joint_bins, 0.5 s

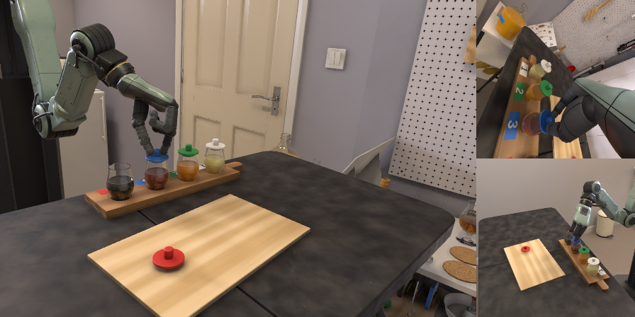R joints 8 13 124 24 -98 -53, 599 12 1047, 30 -19 -94, 63 77 5, 4, tips 20 38 149, 22 67 151, 8 54 78, -13 51 69. Torso joints 713. Camera 1181 -499 1293, -54 77 -32, 80 59 7

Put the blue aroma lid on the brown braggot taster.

128 127 127 128 130 127 0 128 128 128 128 128 128 128 128 128 128 128 128 128
